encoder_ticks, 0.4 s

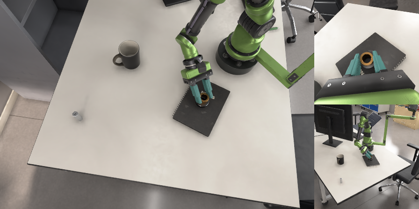R joints 6 23 -16 143 51 69 -4, 257 74 58, 12 75 -65, 99 -16 0, 37. Camera 590 237 777, -23 -31 -92, -81 59 0
2113,2307,1863,3680,2631,2838,2002,37

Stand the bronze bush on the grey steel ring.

2111,2317,1864,3679,2641,2830,1999,58
